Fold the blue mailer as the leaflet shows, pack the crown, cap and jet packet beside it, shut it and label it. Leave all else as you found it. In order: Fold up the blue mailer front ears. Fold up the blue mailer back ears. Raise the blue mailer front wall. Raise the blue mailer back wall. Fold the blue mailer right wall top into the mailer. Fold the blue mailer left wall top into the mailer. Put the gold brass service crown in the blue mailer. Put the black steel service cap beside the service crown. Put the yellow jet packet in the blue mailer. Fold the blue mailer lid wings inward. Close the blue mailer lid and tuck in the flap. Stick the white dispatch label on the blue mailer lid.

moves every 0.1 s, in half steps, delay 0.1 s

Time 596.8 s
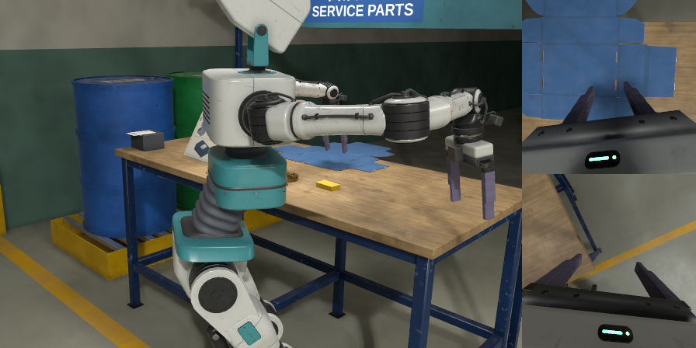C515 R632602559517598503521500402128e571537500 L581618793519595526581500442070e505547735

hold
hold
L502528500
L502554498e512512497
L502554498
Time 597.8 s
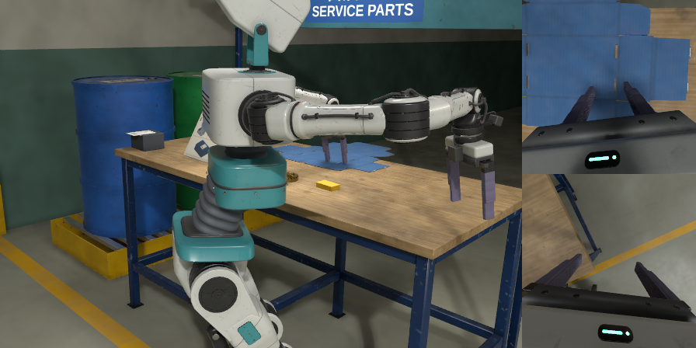C515 R632602559517598503521500402128e571537500 L581630793519595526581500442070e507551734

hold
L500510498
L502514496
L509514478
L518514457498504502500
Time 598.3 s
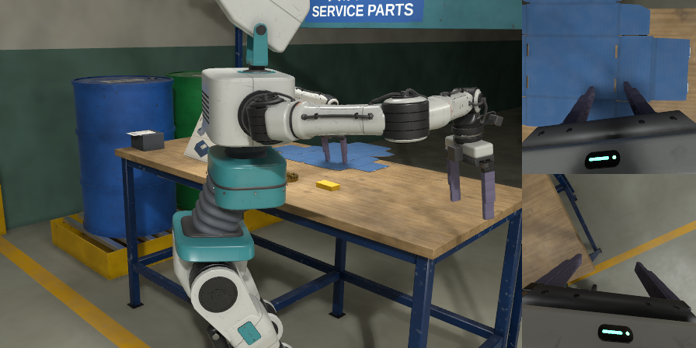C515 R632602559517598504521500402128e571537500 L581630792519594527581500442069e507551734

L525516441498508502500
L527516435498508502500
L530516424498508502500
L534516416498508502500
L537516410498510502500e512492495
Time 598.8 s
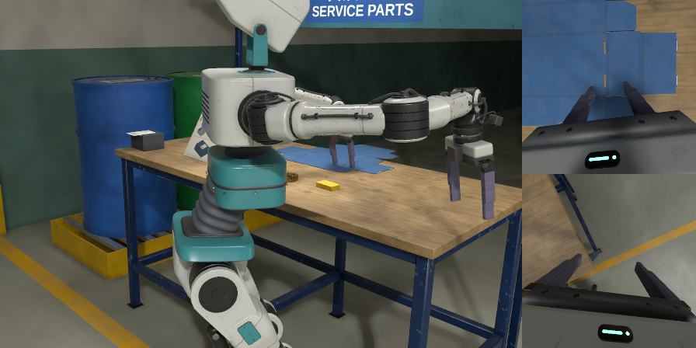C515 R631602559517598504521500402128e571537500 L589630775521594527578500438069e505550735

L535516410496510504500
L535516410496510504500
L532516414496510502500
L533516410498510504500
L535516408496510502500
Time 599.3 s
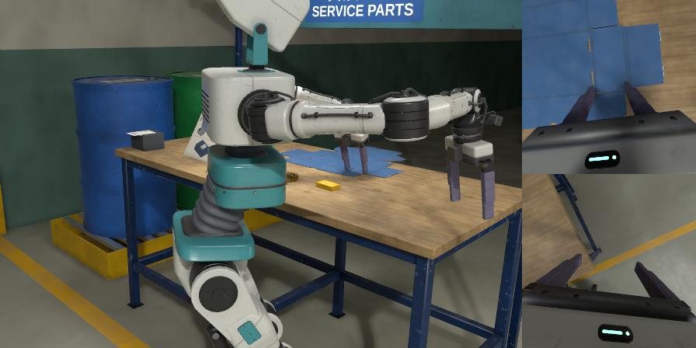C515 R631602559517598503521500402128e571537500 L598630754522594525573501432070e510549733

L537514408496510500500
L532514416496508500500e537496484
L532514418496508500500e537496482
L534514418498508500500
L534514416498508500500
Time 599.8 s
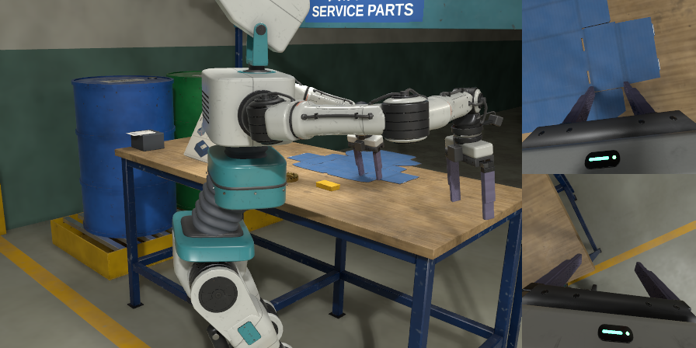C515 R632602559517598503521500402128e571537500 L608630731524594523568501426070e520548728

L534514416496508500500
L534514416496506500500
L532514422496506498500
L519514451
L505514482496502500500
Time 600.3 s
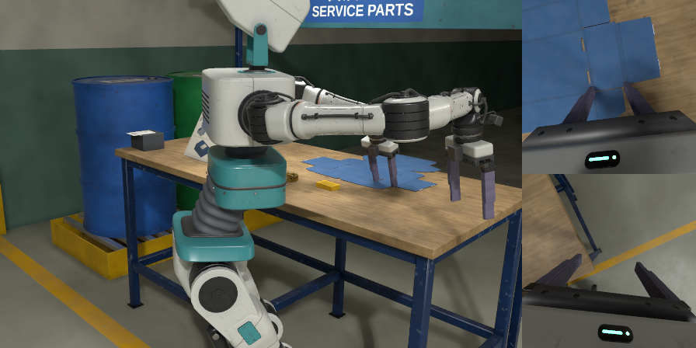C515 R632602559517598504521500402128e571537500 L615630713525594523564502423071e530549721

hold
hold
L500486496e492484506
L498462502496496498505
L491460528496482498500
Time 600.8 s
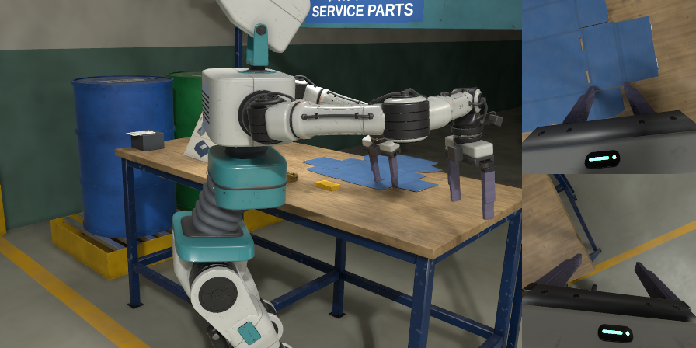C515 R632602559517598503521500402128e571537500 L616627713524595521564501423070e530546722

L481478551496472500510
L477494561496468502500
L477498563496466502505
L477500561496466502500
L475500561496466502505
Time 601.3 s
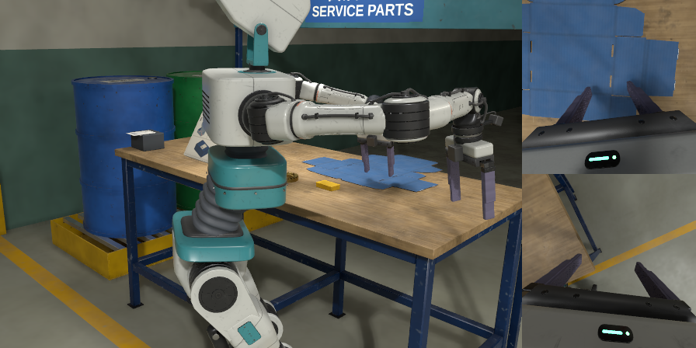C515 R632602559517598503521500402128e571537500 L610624728516596524583499445085e526546725

L475500561498466502500
L477500561498466502505
L477500559498466500500e496496504
L477500559498466500504e496494502
L477498561496466502500
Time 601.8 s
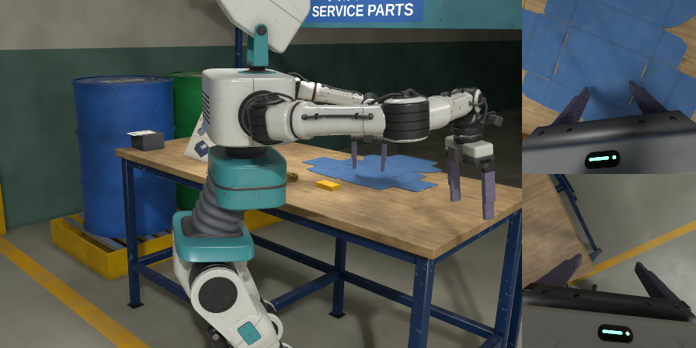C515 R632602559517598503521500402128e571537500 L603624745507597525597499475099e524546726

L477504557496468502500
L484522539498478502500
L493538518500490500500
L498536506
L500528498
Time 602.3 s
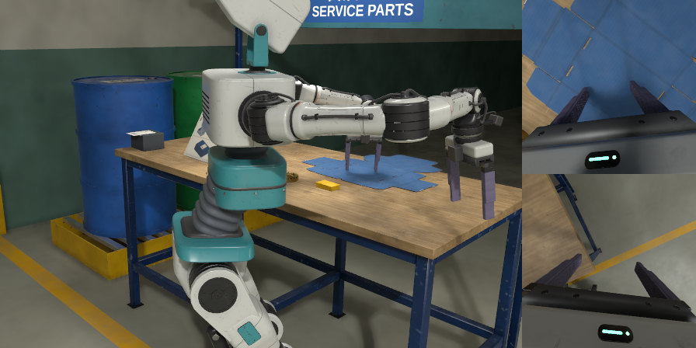C515 R632602559517598503521500402128e571537500 L600630754502597523600500491099e526550724

L506514468500502500500
L513510433500506500500
L528512414500510500500
L539512412498510500500e535496474
L549512409498510500500e546496464
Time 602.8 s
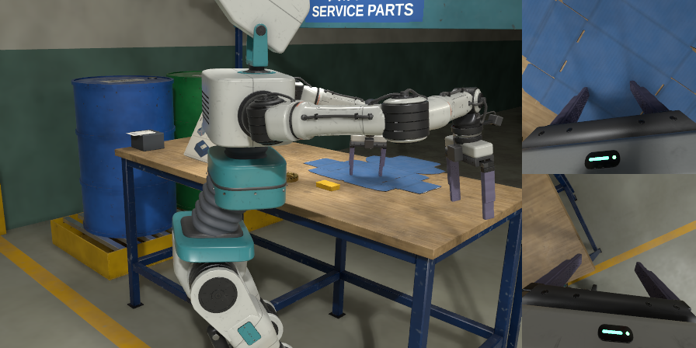C515 R631602559517598503521500402128e571537500 L605630739503597524599500487099e529549722

L554512413500510500500e548504457
L555512411498510500500
L555512411498510500500
L553512411498510500500
L551512409498510500500
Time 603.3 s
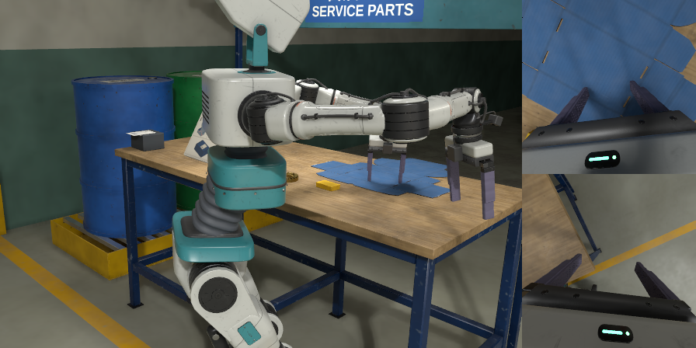C515 R631602559517598503521500402128e571537500 L619630717505597524598500479099e542551709

L547512405498510500500
L543512404498510500503
L539512402500510500500
L531512406500510500500e529504438
L517512441e520502459
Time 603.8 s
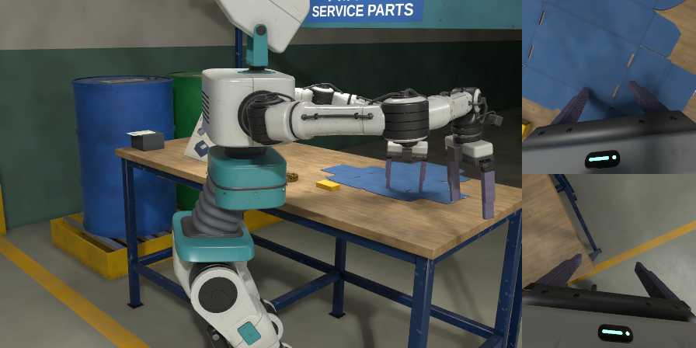C515 R632602559517598503521500402128e571537500 L629630693507597523596500471099e552552692

hold
hold
hold
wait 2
R502508536502496498488 L500478494
R504516574504490494474e522500535 L494448498498504500490
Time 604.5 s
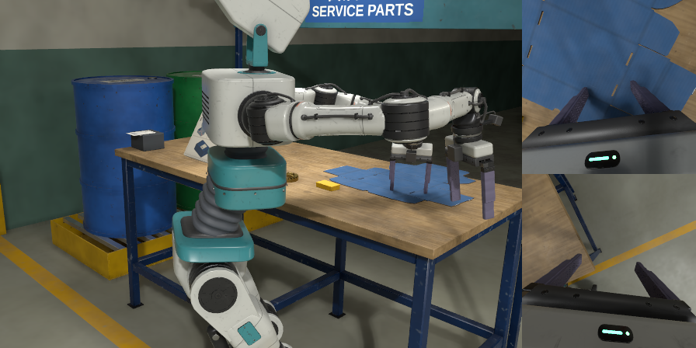C515 R632602562518598504522500402128e572538502 L630629690507597523596500471101e553551690

R503518594504486492500e529500549 L477444521502508498500
R503516598505486490460e527506549 L456464536504512498476
R503520602505486490500e527510555 L438486549506516498500
R503520602505486490474e525510557 L429496554508518496469
R501520602505486490500e523508561 L425500558508518496500
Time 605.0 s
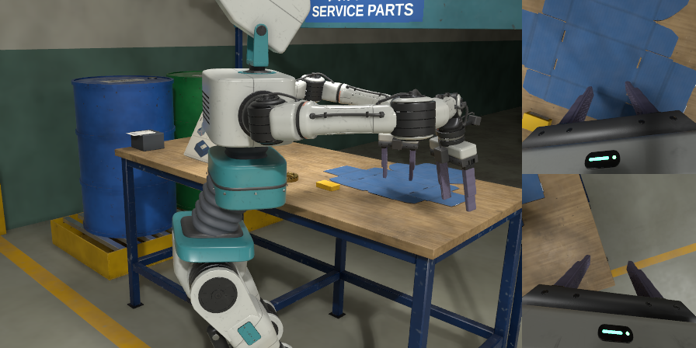C515 R633608589525596511535502406072e579539516 L617621701513595527591499459065e540544712

R501518602505486490486 L425500556508520496487
R503520604505486490500 L425502556508520496500
R503520604506486492485 L427502556508520496487e413490561
R503518602505486490500 L425502556508518498500
R503518602505486490486e508514574 L425500556508518498487
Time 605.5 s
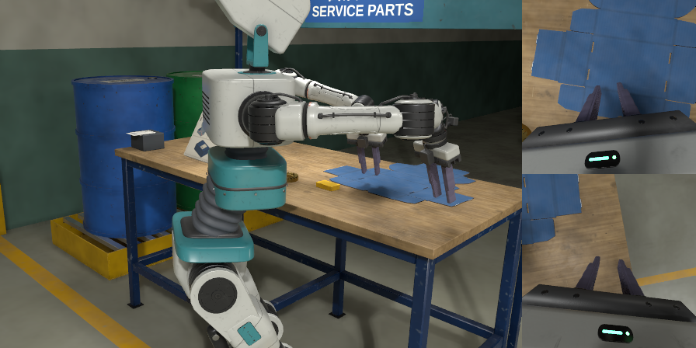C515 R633613617531593519547502412043e584543535 L597621716524592530582498443039e516542730

R501518604505484490500e504514576 L427500558508520496500
R501520604505484490485e500516576 L427500558508520496487
R501520602505486490500e494520578 L425500556508518496500
R503518602505486490486e488522577 L425500556508518496488
R501518602507486490500e484524579 L427500558508520496500
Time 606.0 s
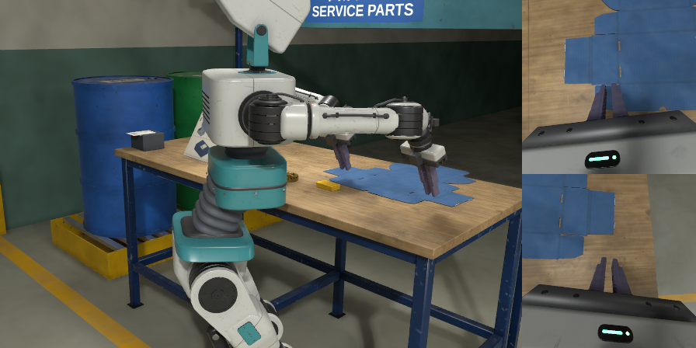C515 R634618645536589527559501419000e583548557 L577620732534589532570499429000e486544739

R503518596505488490500e480522577 L433500554508518496500e390518498
R501512560504492494500 L458500532506510498500
R501504520 L485502511
hold
hold
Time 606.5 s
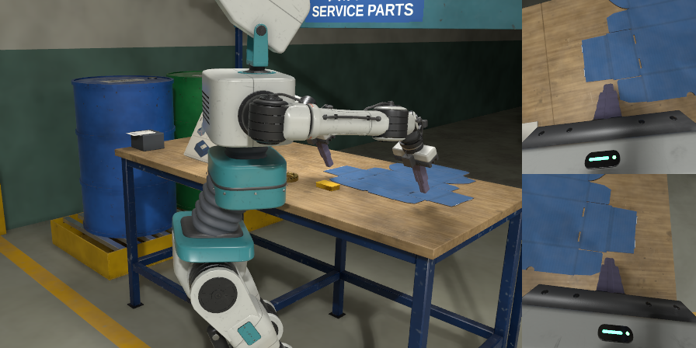C515 R634621658538587532564501423000e580551568 L567620739539586532564500423000e471547738

R498526504500498500500 L500526496
R496548506 L499548490500498500500
R496544504 L500542492
R498526500 L500526496
R500516500 L500516500
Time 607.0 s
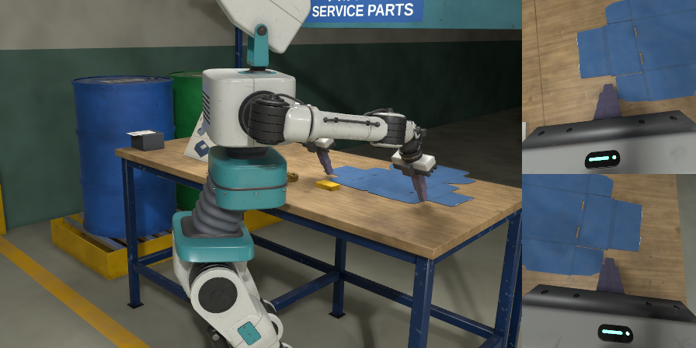C515 R634629659538587532565501424000e579556570 L567629738538586533565500424000e474547738

R500514500 L500514500
R500510500
hold
L500502500
hold
hold
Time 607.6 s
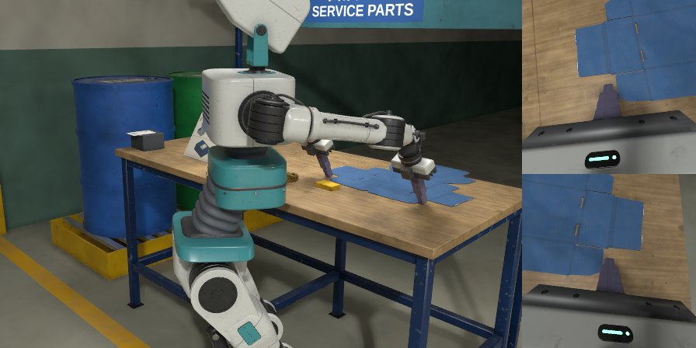C515 R634630659538587533565501424000e578557570 L567630738538586533565500424000e474547738

R500504498 L500504500
R500506498 L500506500
L500508500
R500508500
L500508500498500502500
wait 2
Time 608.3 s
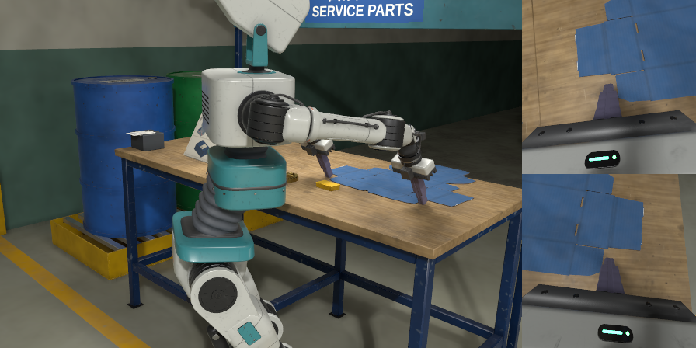C515 R634630659538587533565501424000e578557570 L567630738538587532565500424000e475547738

R492506508 L510504491
R487504517 L515502483
R485502517 L515502483
R489500513 L510500491
R491486511500500500500 L508486494500500500500
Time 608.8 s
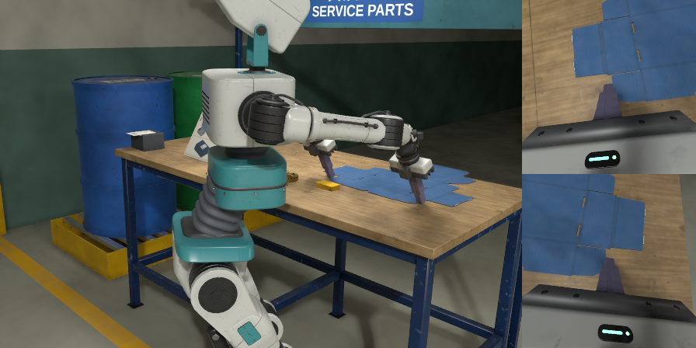C515 R633630661538587531564499423000e578557572 L569630736537587533565501424000e478547739

R489470515500500498500 L510470491502498502500
R485456519498500496500e499468516 L513456485504498502500
R483458519498500498500 L513456485502498500500
R494482506502498502500 L502480498498502496500
R507512490506496506500 L489510515494504494500
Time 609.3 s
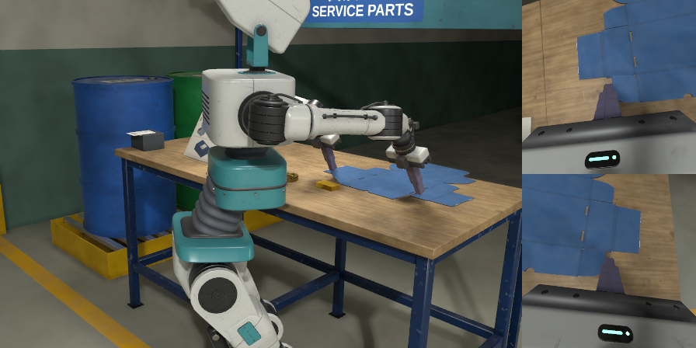C515 R631623662541587529563496423000e578551573 L570622734535586536566504425000e479546739

R513534485506496506500 L485536519494504496500
R510542491504498504500 L491546513
R502530506 L506530502
R499506516502498500500 L518504495498500498500
R493476518504496502500 L518474491496502496500
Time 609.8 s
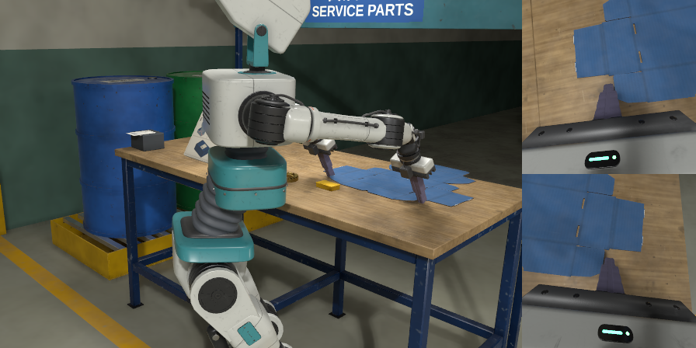C515 R633630662538587533565500424000e578557572 L569630737537587532565500424000e477547739

R489454519506496506500 L515454485494506492500
R477446527511492509500 L521446475489508491500
R470450536513490511500 L528450466487510489500
R464460542515488511500e502490502 L536460460487512489500
R458474546513490511500e496496506 L538474456487510489500
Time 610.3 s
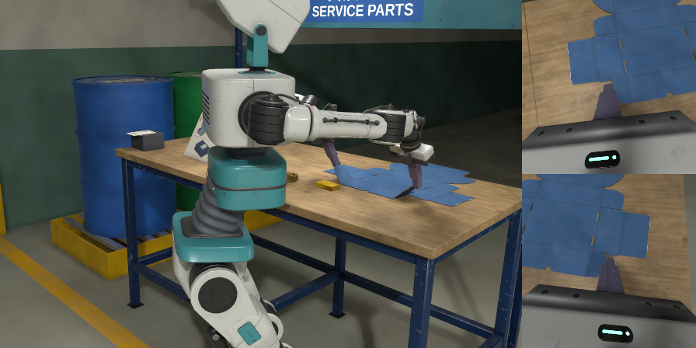C515 R628617668529586543569512429000e579553571 L575617730546586522559489420000e474546738

R456498544509492510500e493504514 L536496452490508493500
R456516538506496506500 L532516452494504494500
R458528538 L532528452498502498500
R462534542 L534534454
R468546538 L530546462
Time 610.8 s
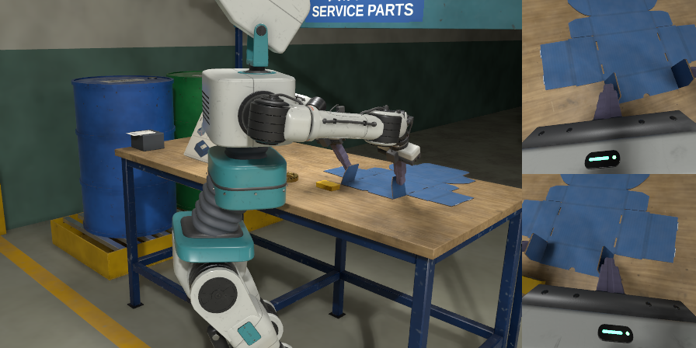C515 R617621679524585548571519432000e576556577 L584621718550585516555483419000e485546739

R477552527 L523552473e548504497
R489534515 L511534485e528500497
L504510496
R500500500
hold
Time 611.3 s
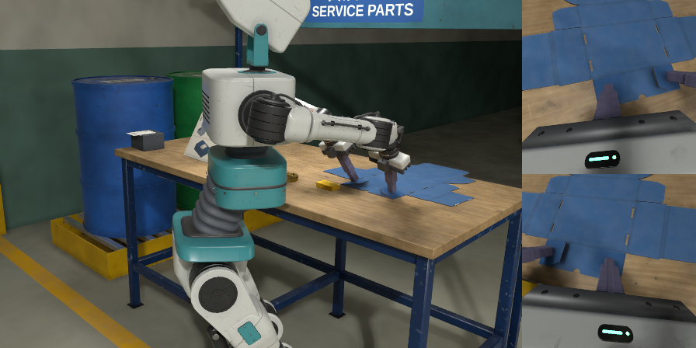C515 R614628683524585548571518432000e573559581 L587628714550585516555483419000e492546738

hold
hold
hold
hold
hold
R502496498 L500496502
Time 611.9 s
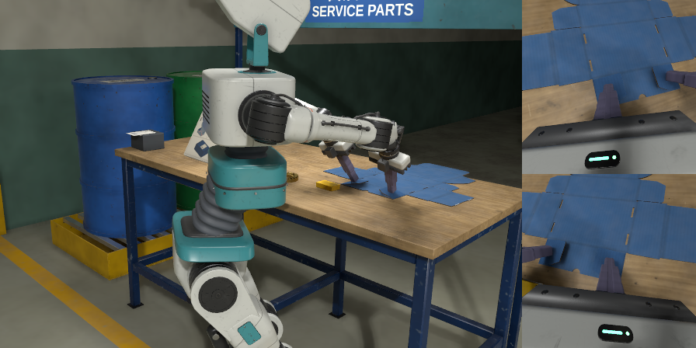C515 R614628683524585548571519432000e573559581 L587628714550585516555482419000e492546738

R511472487 L491474513
R521448475 L479448525
R528440464 L470440536
R530444458498500500510e522462465 L466444538500500500511
R519440451494504496500e522452459 L463440526504496506500
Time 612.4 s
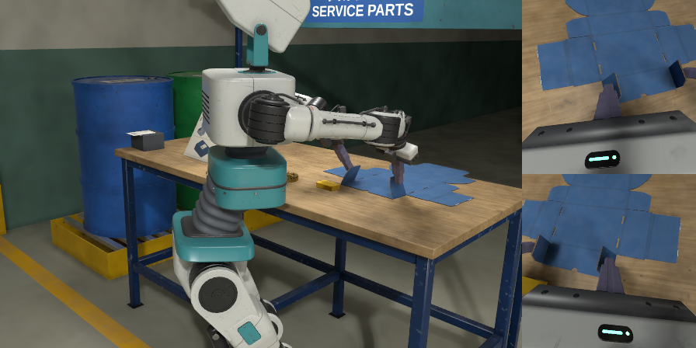C515 R620616676524585547571518432000e578553574 L582616721550585516555482419000e479545739

R501436440490510495509 L466438510507492512515
R486454419488514499500 L482460501503494516500
R481482399488516507500 L498490498497498516504
R478496391490518509500e518478415 L506504498495498516500
R476498389491518511508e512478417 L506504496493498516504
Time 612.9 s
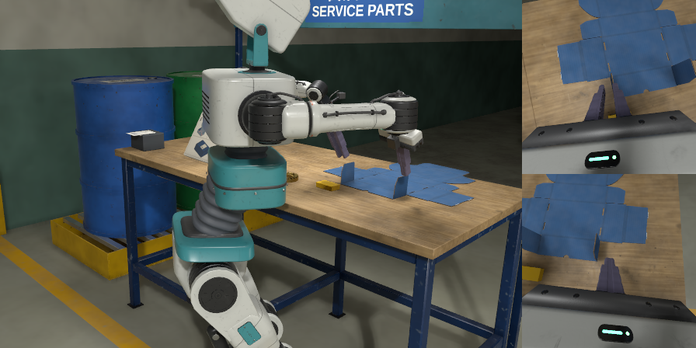C515 R617606653529589536561512422000e583543555 L578608722538591518560490421019e482543739

R474498387491518511500e506478418 L504502496493498514500
R474498387491516511500 L504504498493498514504
R474498389489516511500 L506504498493500516500
R476496389489518511500 L506504496493500516505
R474496389491518511500 L504504496493498514500
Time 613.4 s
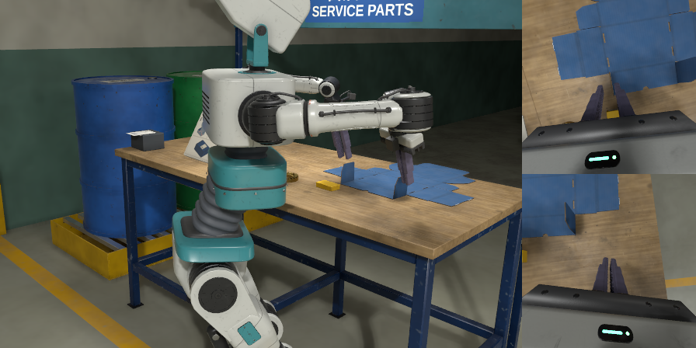C515 R610605623526594524547509412006e583538532 L579609721524596511562494422032e492541738

R474496389490518509494e482486423 L504502496493498514504e532488494
R474498389488518509500e478484425 L504502496493498516500
R474498389489518511500e474490427 L504502498493498516504
R474498389491516511500e468494426 L504502498493500514500
R474496389491516511500 L506500496493500514504
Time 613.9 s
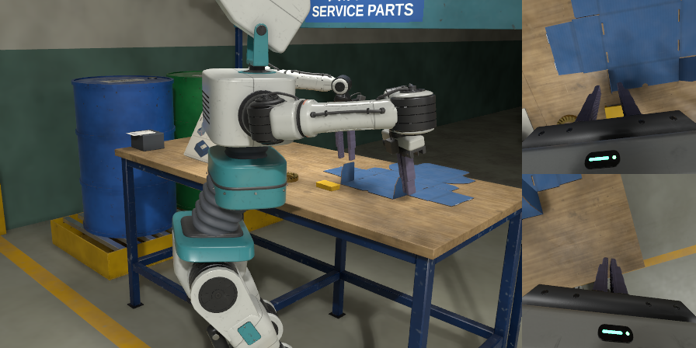C515 R603604593522597512532505405000e576536510 L580610720510599505564497423040e501538736

R474496389491518511500 L504500496493498516500
R477496397491518511500 L504502496493498514500
R485498435492510506500 L502502498496500508500
hold
L502502500500500500500
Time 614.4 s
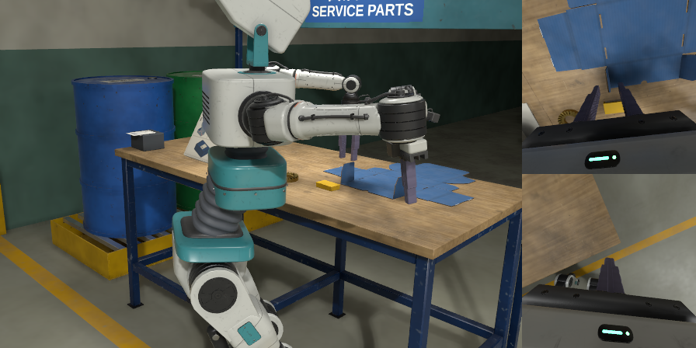C515 R598602573517598505521501402000e568536497 L580610719500600500564500423044e507538734

hold
L500504500500500500494
L498530498
L498560498500500500486
L500572498e504518500
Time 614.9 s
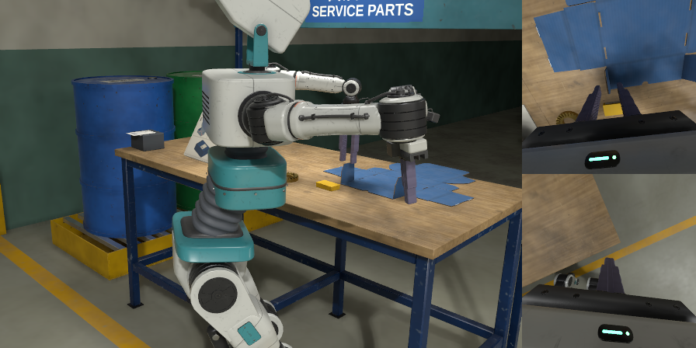C515 R598603573517598504521500402000e568536497 L580616719499600500564500423030e508540734

L502566500e510514497
L500540500
hold
hold
L500500500500500500490
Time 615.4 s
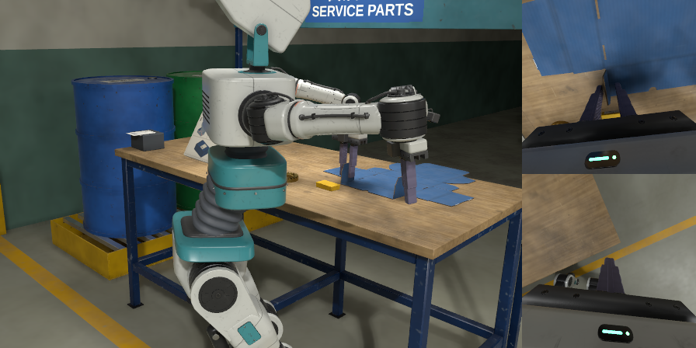C515 R598603573517598504521500402000e568536497 L580625719500600500564500424030e509542734

L500500500
hold
hold
L500500500500500500490
hold
L500500500500500500490
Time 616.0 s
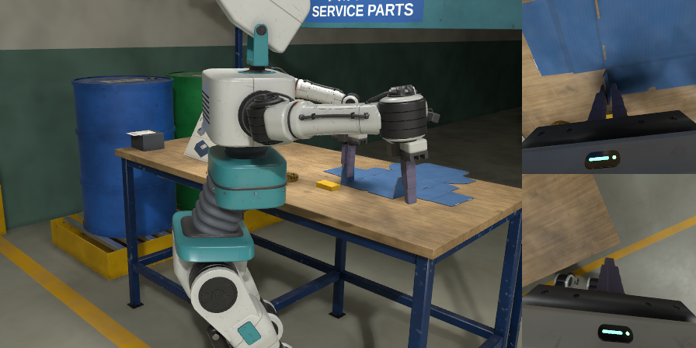C515 R598603573517598504521500402000e568536497 L581626719500600500564500424010e509542734

hold
hold
hold
L533500484500516500500
L562500465500530500500
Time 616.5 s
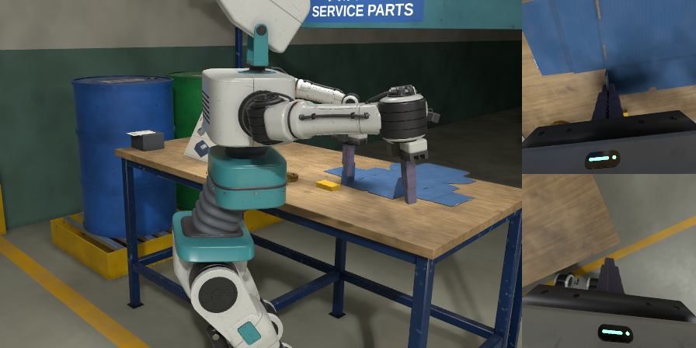C515 R598602573517598504521500402000e568536497 L583625718500600500561500421002e511542733

L565500445500532500500
L551500433500526498500
L536500424500522498500e548494469
L526500417500520498500
L517500413500518500500
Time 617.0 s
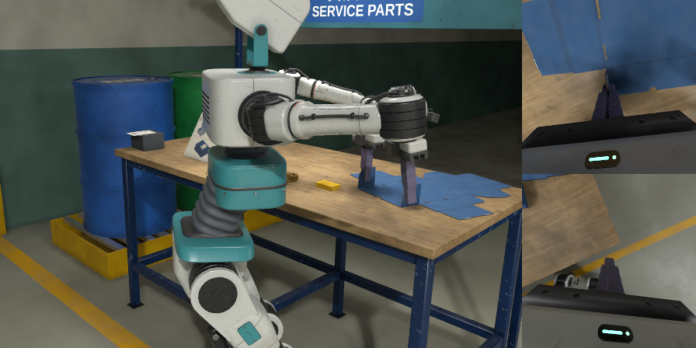C515 R598603573517598504521500402000e568536497 L596626699500600500541500409002e527542724

L509500413500516500500
L502500414500514500500
L496500414498514500500
L488500417498514500500e525492477
L476500419498514500500
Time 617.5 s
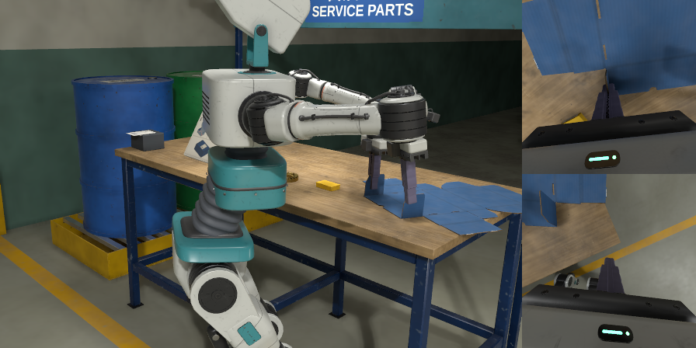C515 R598603573517598504521500402000e568536497 L596626676499600500528500404002e535542717

L458500428500512500500
L443500437500510500500
L437500441
L439500441498502500500
L443500435e511494487
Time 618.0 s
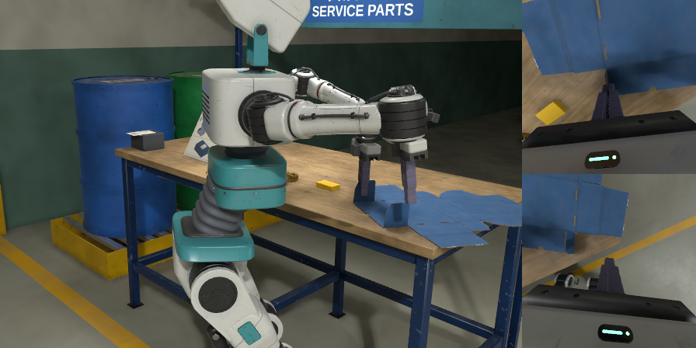C515 R598603573517598504521500402000e568536497 L581625658500600500522500402002e536541715

L449500437500502500511e517492481
L468500462e511496487
R500500500 L489500487498500502500e504500496
hold
hold
